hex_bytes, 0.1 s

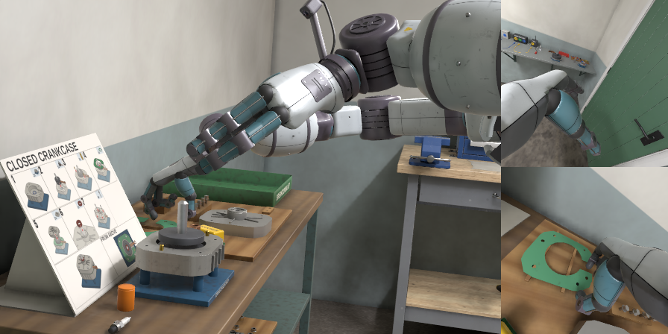R -176 486 1957, 0 100 0, -93 0 36, 38, tips 22 18 143, 22 98 145, 8 54 93. L -35 145 997, -78 61 14, 15 -4 99, 119, tips 21 14 152, 30 -130 154, 6 -130 154. Base. Camera 1380, 1 17 99, 100 -7 0

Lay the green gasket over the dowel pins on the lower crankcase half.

8007FD807800800800ACB800800800800800800800800800800800800800800800000800800800800800800800800800800800800
